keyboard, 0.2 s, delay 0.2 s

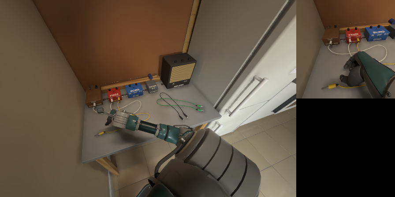R -255 614 370, -62 78 -9, 3 14 99, 12, tips 15 28 125, 15 66 125, 6 43 75, -10 40 66, -21 39 59. Base. Head -46 47. Camera 684, 0 74 68, 100 0 0

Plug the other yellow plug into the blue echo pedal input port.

> a4 f6 s14 i2 q8
